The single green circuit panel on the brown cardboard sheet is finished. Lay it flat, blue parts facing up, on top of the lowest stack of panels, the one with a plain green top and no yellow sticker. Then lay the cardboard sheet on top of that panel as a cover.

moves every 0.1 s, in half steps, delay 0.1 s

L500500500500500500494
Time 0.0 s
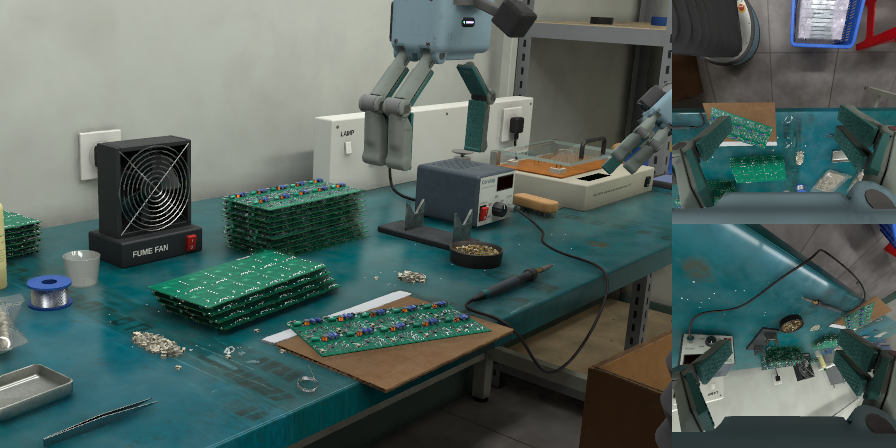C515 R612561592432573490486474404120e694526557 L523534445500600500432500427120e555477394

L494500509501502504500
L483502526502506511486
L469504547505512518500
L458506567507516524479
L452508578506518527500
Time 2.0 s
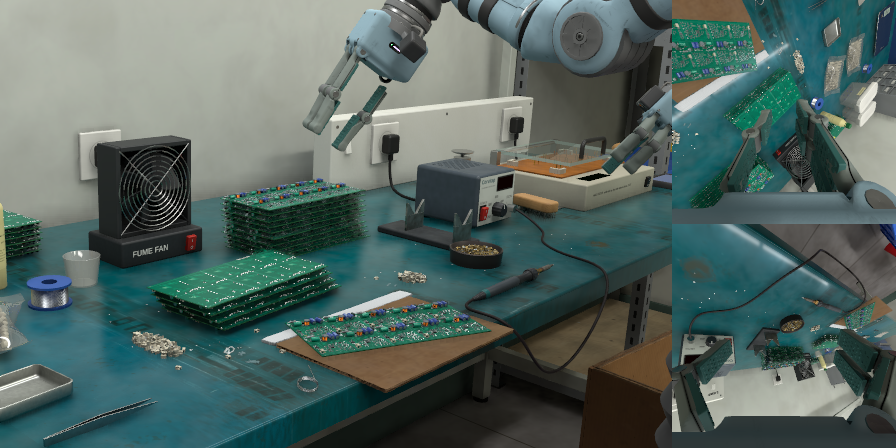C515 R612562592432573490486474404120e694526557 L500540522447583482422444473031e571507488

L499500503501502502500
hold
hold
L500502500
L501506502
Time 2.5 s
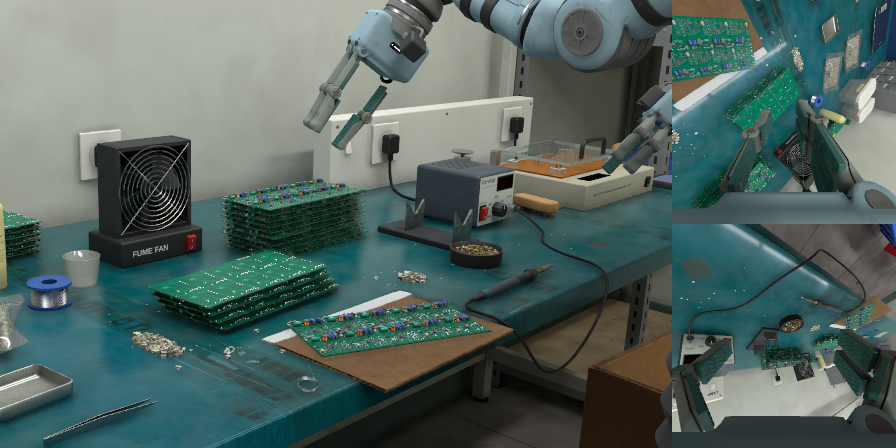C515 R612561592432573490486474404120e694526557 L500540523446582482422443474031e571506490

R500498500e502508503 L502510499e501510502
Re504514507 L502516499e501518502
Re506518508 L500520500e501524502
Re505518511 L498522501e499524503
R500498500e505522511 L500528500e498528501
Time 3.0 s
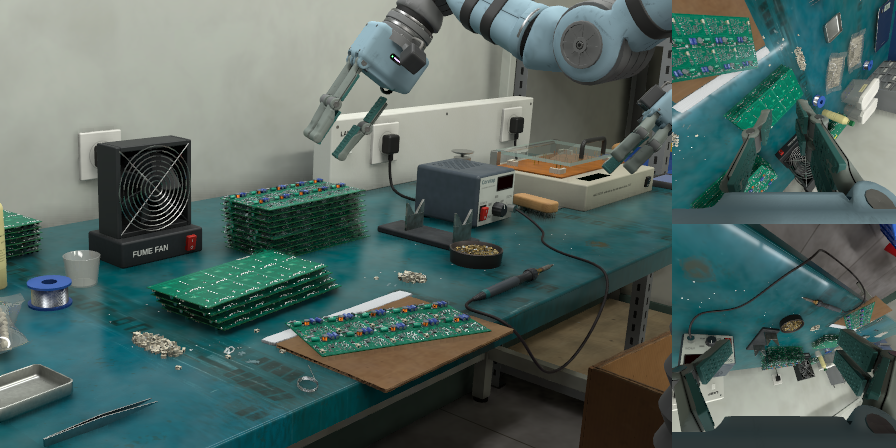C515 R612561592432573490486474404120e695529558 L500544523446582482422443474031e571510490

Re504524514 L500532500e500534500
Re506526516 L500534500e500536500
Re504528517 L500536500e500538500
Re502528518 L500540500e500542500
Re503528519 L500542500e500542500
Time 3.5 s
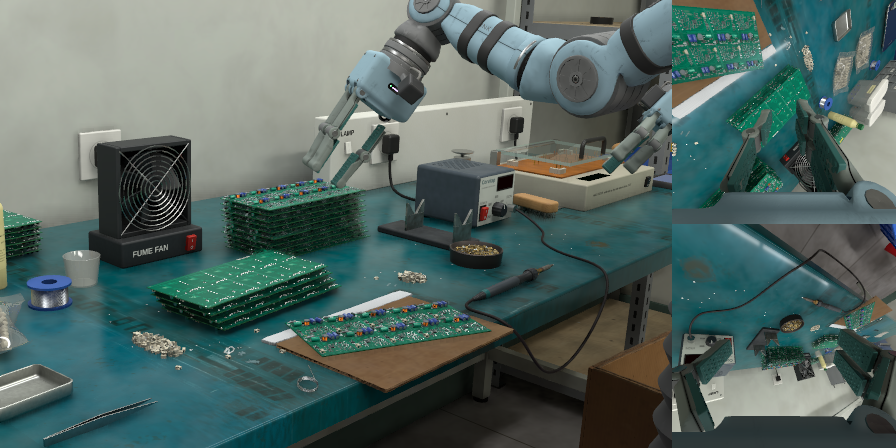C515 R612561592432573490486474404120e696535561 L500553523446582482422443474031e571518490

Re502528521 L500544500e500544500
Re502528521 L499546498e500544500
Re499528520 L499546498e500544500
Re499526520 L502544499e500542500
Re498526518 L502542499e501542502
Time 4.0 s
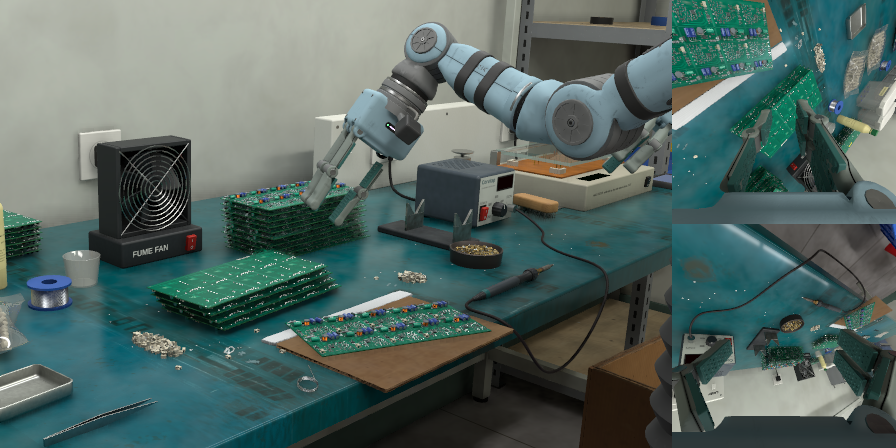C515 R612561592432573490486474404120e697542566 L500565523446582482422443474031e571529490

Re498526518 L500542500e501542502
Re496526519 L500540500e500540500
Re496526519 L500538500e501540502
Re493526519 L500536500e499540503
Re494524516 L500530500e499536503
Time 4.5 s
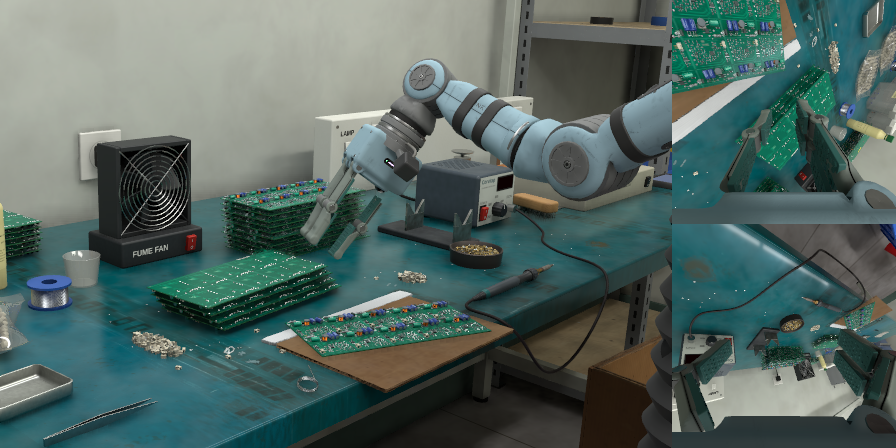C515 R612561592432573490486474404120e695550572 L500577523446582482422443474031e571542490

R500502500e495520513 L500528500e501532502
Re495516511 L500524500e501526502
Re496512508 L500520500e500520500
L502516499e500516500
L502512499e500510500
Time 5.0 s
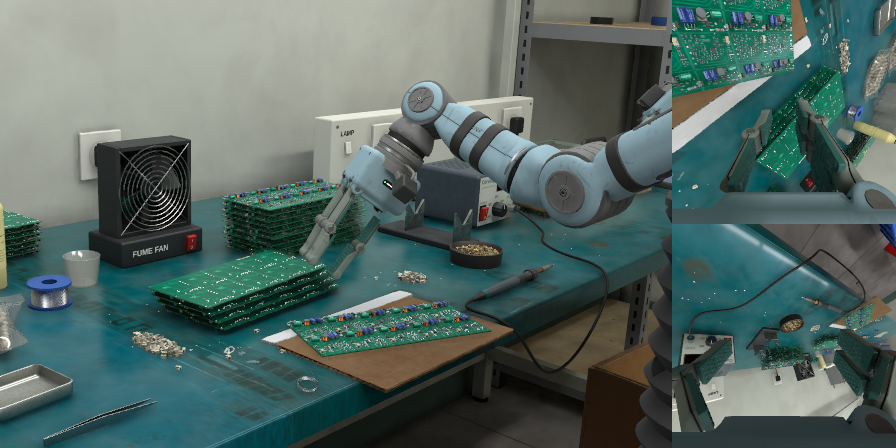C515 R612561592432573490486474404120e694554575 L500582523446582482422443474031e571548490

Le500506500
hold
hold
hold
L499504498
L499508498
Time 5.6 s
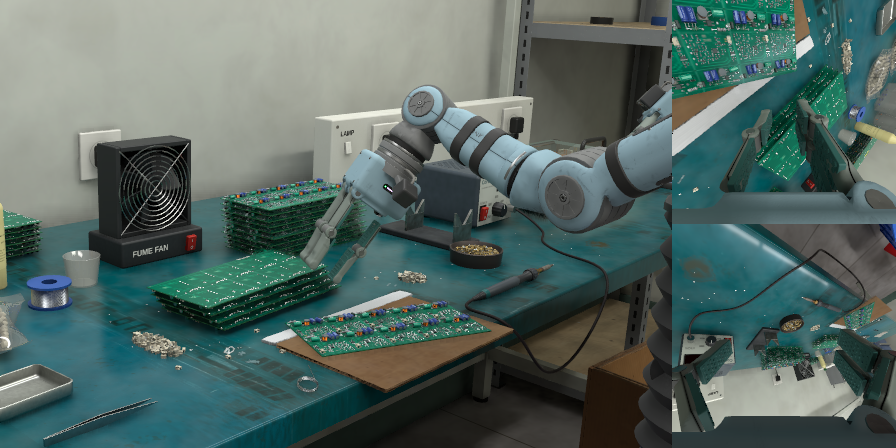C515 R612561592432573490486474404120e694554575 L500583523446582482422443474031e571550490

L499512498
L500512500
L500512500
L500512500
L499512498498500501500
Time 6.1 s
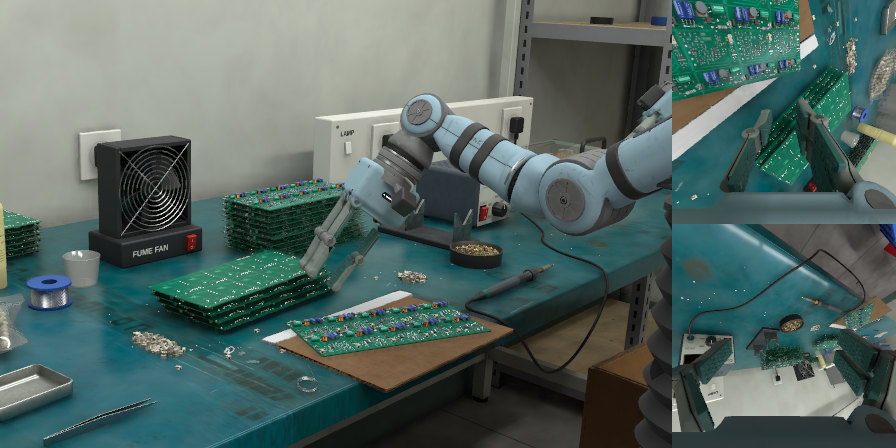C515 R612561592432573490486474404120e694554575 L500587523446582482422443474031e572550489

L497512499
L498512501500500500500
L500510500
L499510498
L499512498
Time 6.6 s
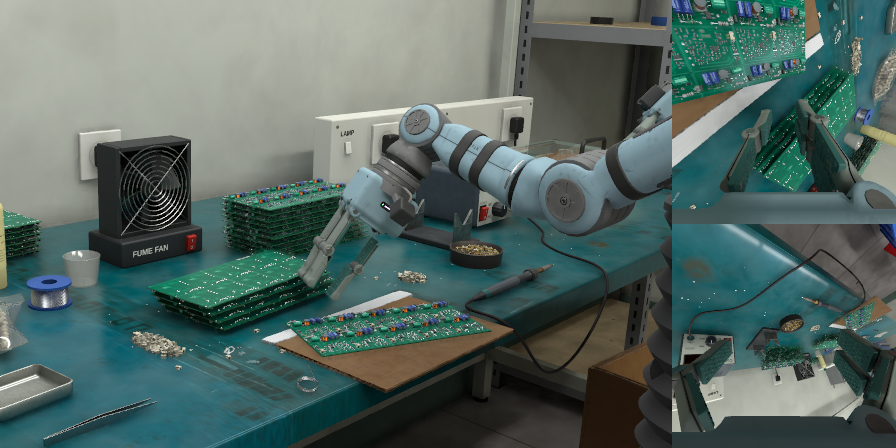C515 R612561592432573490486474404120e694554575 L500590523446582482422443474031e571550489

L500512500
L500510500
L500508500
L500508500
L500510500
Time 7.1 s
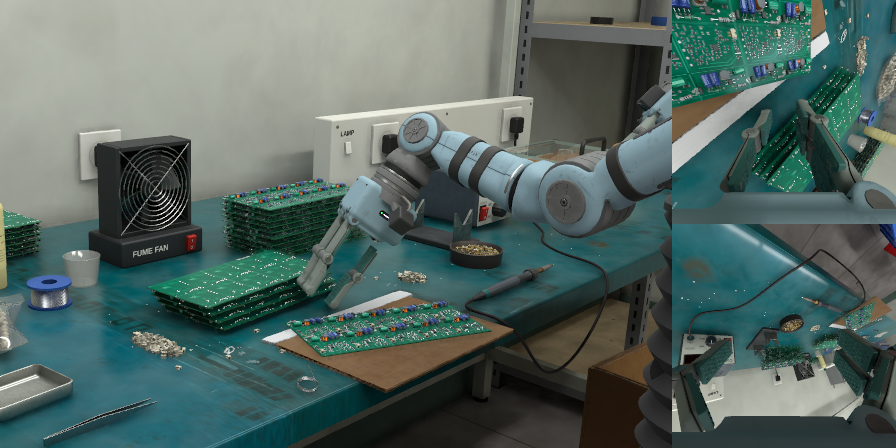C515 R612561592432573490486474404120e694554575 L500592523446582482422443474031e571551489

L500510500
L500500500
hold
hold
hold
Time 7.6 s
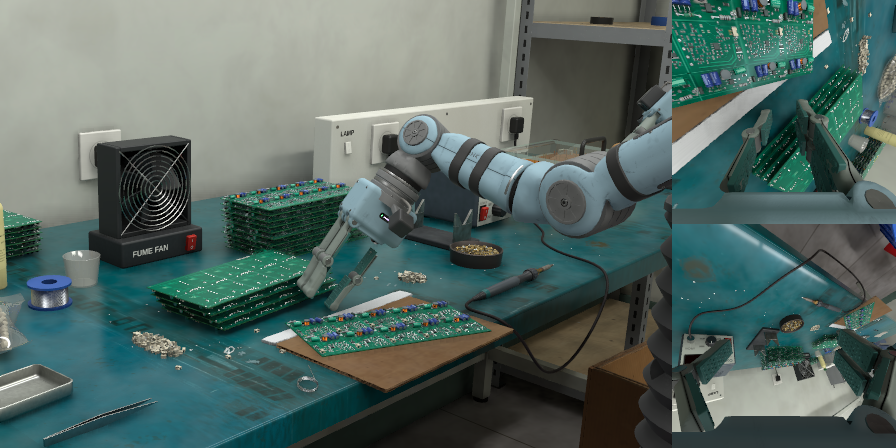C515 R612561592432573490486474404120e694555575 L500593523446582482422443474031e572551489

hold
hold
L511492488
L523484477
L528492474
L527502475
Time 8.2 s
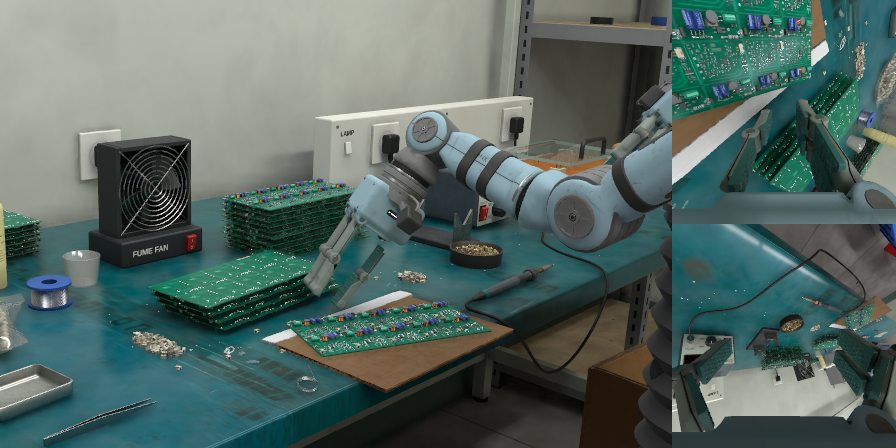C515 R612561592432573490486474404120e694555575 L503591520445582482422443474031e574554487

L519506478
L511504481
L511502481499502498500
L513500479499504498500
L513500477500504500500
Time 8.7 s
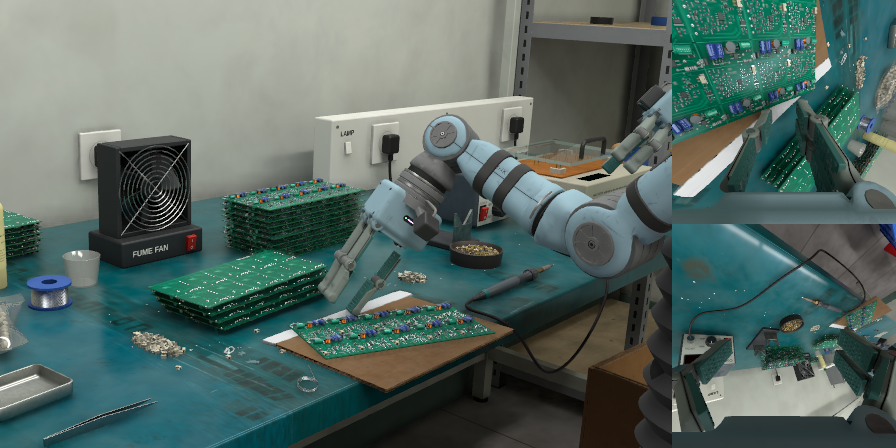C515 R612561592432573490486474404120e694555575 L507591514445582483422443476031e579561483

L513502477498504501500
L514502478498504501500
L513502479499504498500
L513502479499504498500
L514502478
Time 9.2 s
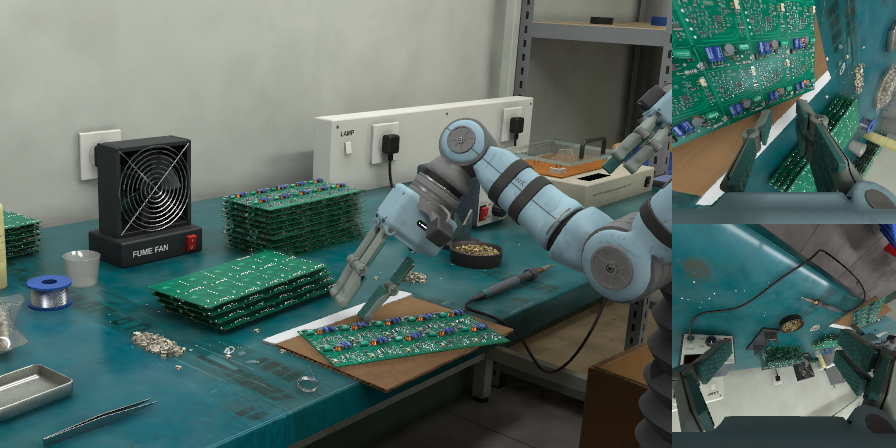C515 R612561592432573490486474404120e694555575 L511591509445582486421443479030e583566478

L514502478500504500500
L513502479500504500500
L508502487
hold
hold
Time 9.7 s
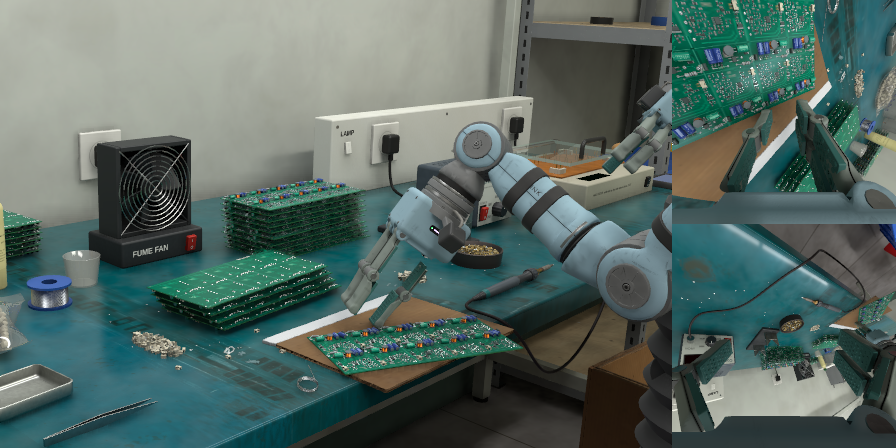C515 R612561592432573490486474404120e694555575 L514591505444582487420443481030e586569475

hold
L503486498503508505500
L508472494507514510500
L517466489510520515500
L523472484510526518503
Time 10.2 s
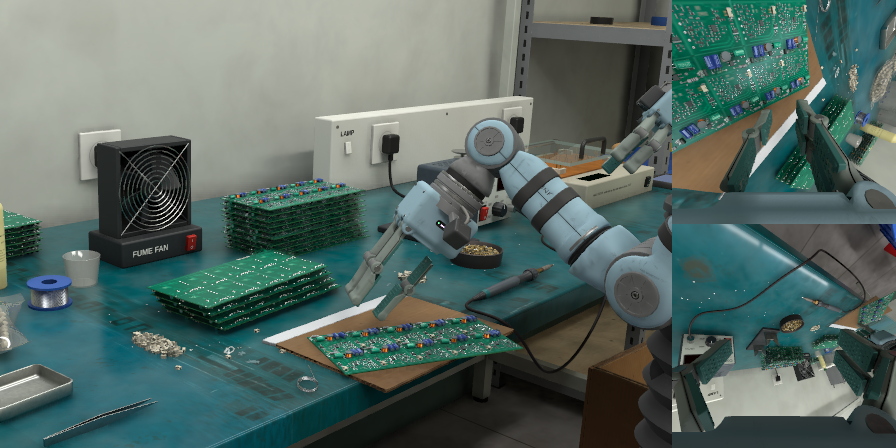C515 R612561592432573490486474404120e694555575 L515587504439579496422439485031e589572472

L532482479511528519500
L533494473513528520500
L536502471513528520500
L541504468513526520500
L548506468512526521500
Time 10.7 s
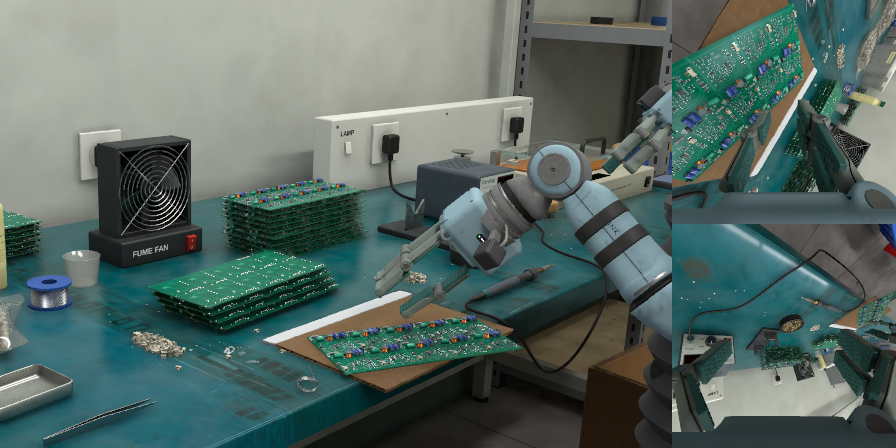C515 R612561592432573490486474404120e694555575 L524585498428567519431428495034e601579457

L551506468512528521503
L555504470513528523500
L559504473513528523503
L561502473511526524500
L565502475511526524500
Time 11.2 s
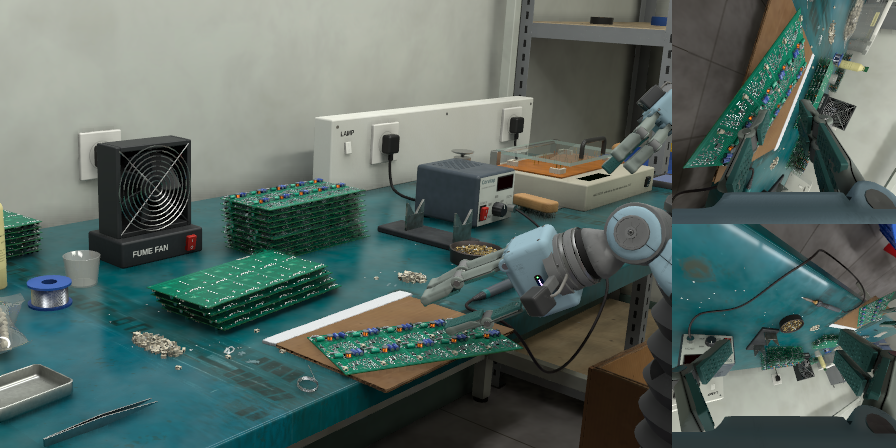C515 R612561592432573490486474404120e694555575 L539586489424547544448415502037e623576423

L572502478510528525500
L573504480508530523500
L568512486507530522500
L558522493506530520497
L542530498507530522500
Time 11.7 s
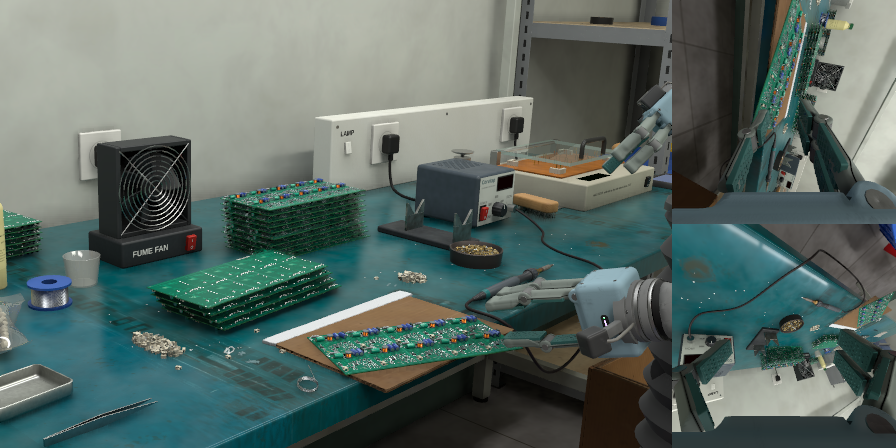C515 R612561592432573490486474404120e694555575 L557588485430529565468406507036e637563404

L530534502507532522496
L514532500510530522500
L503528498510528522497
L496524493510526522500
L493522493509526520500
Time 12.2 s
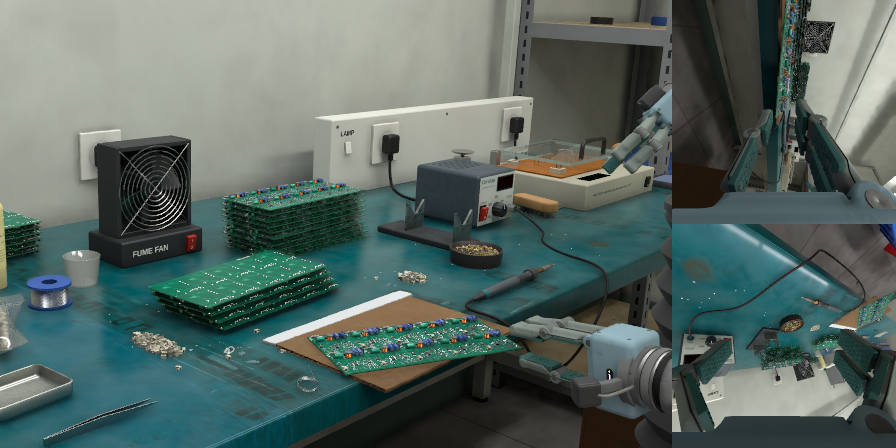C515 R612561592432573490486474404120e694554575 L560595485443511582488401505029e630562398

L493516493507522517500
L494512494506516513500
L498506497503508508500
hold
hold
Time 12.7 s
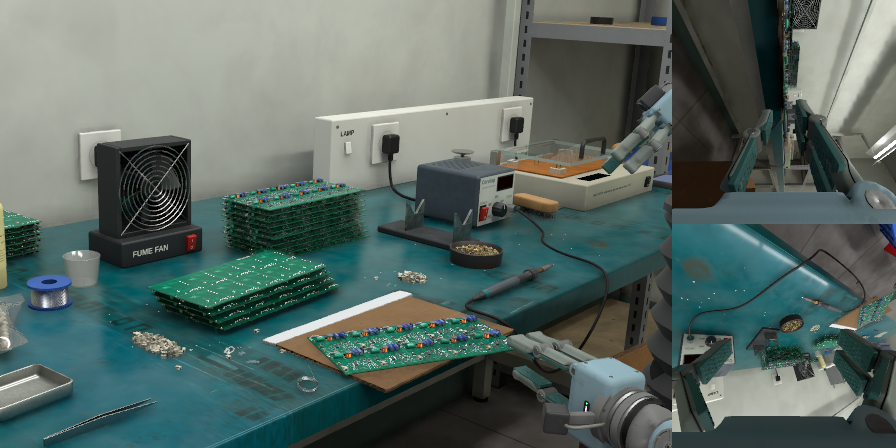C515 R612561592432573490486474404120e694554575 L559599483455500589501400500029e619564397

L495500513499498498497
L491500526
L488498529501500497500
L488498525
L488498522
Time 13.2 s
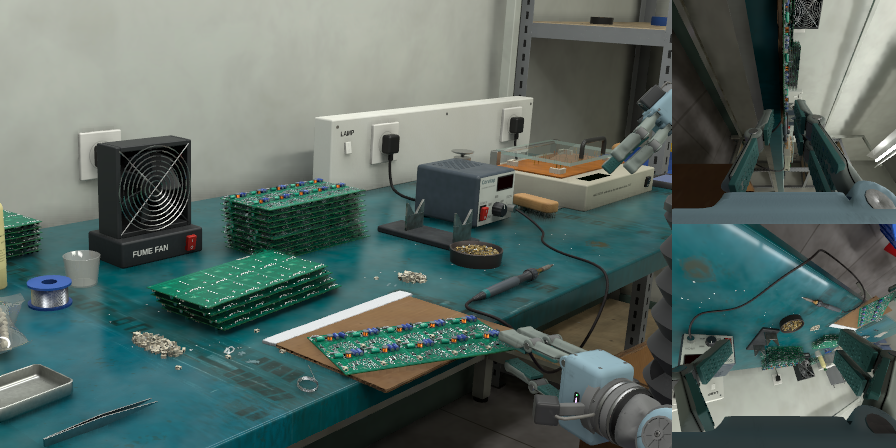C515 R612561592432573490486474404120e694555575 L557598489455500589500400500026e619567401

L491500518
L495500511
L499500503500500500497
hold
L500500500500500500475
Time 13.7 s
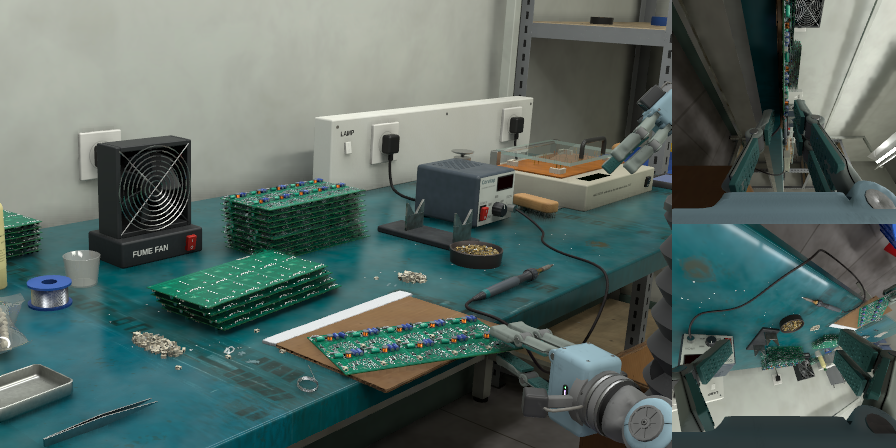C515 R612561592432573490486474404120e694555575 L556598492455500589499400500023e619568404

hold
hold
hold
hold
hold
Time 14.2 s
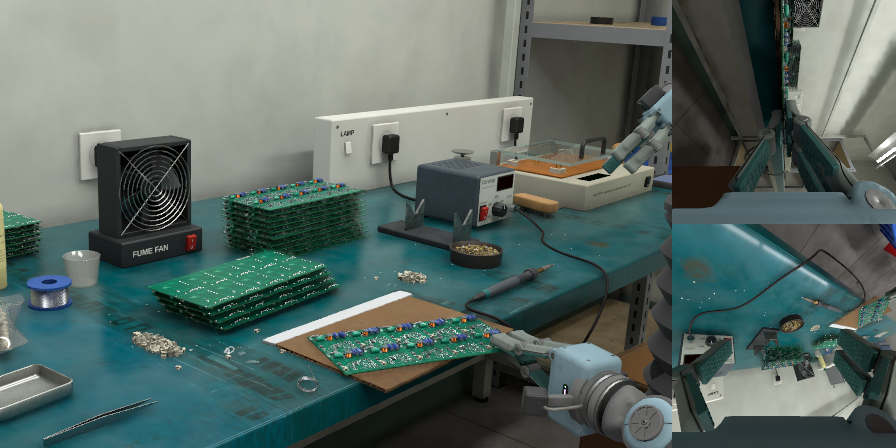C515 R612561592432573490486474404120e694555575 L555598492455500589500400500003e619568404

L493480497501496497500
L485458496501492497500
L480444499500488500500
L475442505501484502500
L464442515500482500500
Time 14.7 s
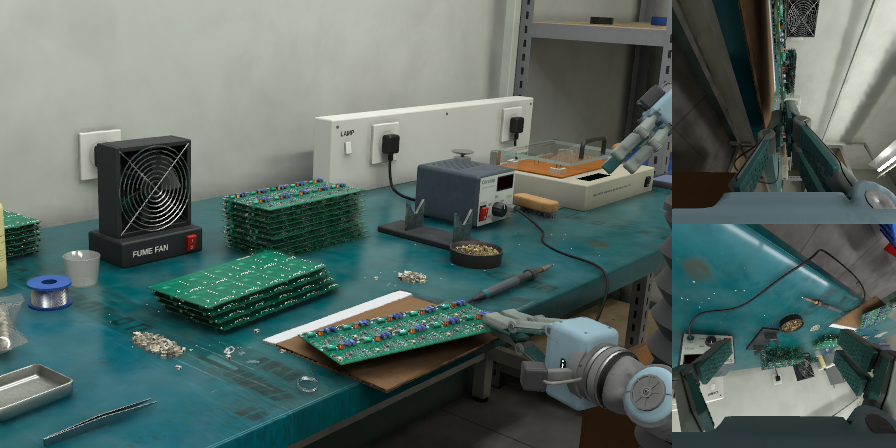C515 R612561592432573490486474404120e694555575 L552590491449502586499400501003e618566400

L454442524500482500500
L444448538497480499500
L435456546496478498500
L430464554495478496500
L432474560493482497500
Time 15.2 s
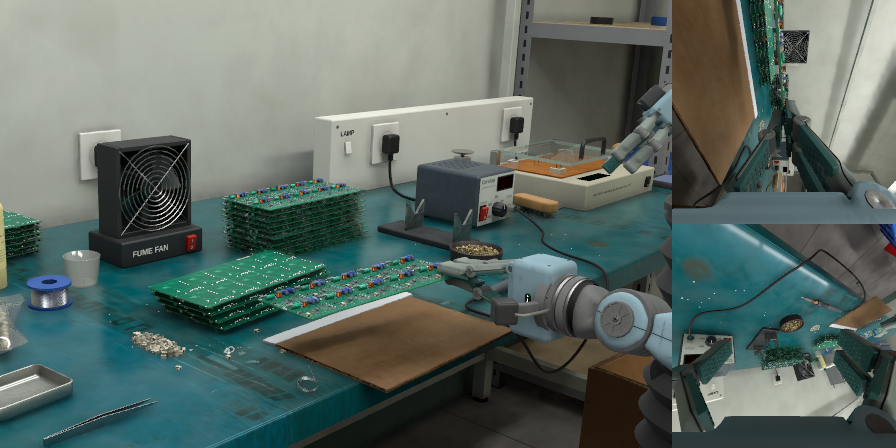C515 R612561592432573490486474404120e694555575 L537577500435506576495400504003e614571408

L434484566493484497500
L438492569493486497500
L440498569495488496500
L443502570495490496500
L443506570493490497500
